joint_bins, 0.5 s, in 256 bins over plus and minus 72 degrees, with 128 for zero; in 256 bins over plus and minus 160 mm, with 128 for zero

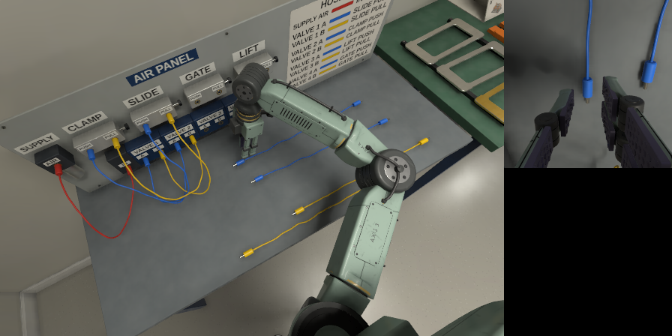R joints 62 95 -73 94 105 -101 -53, 729 -90 85, 0 18 -98, -100 1 0, 28. Torso joints 599. Base. Camera 338 38 753, 42 -15 -89, -48 -88 -8

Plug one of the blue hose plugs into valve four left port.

129 122 121 134 122 135 130 59 126 128 128 128
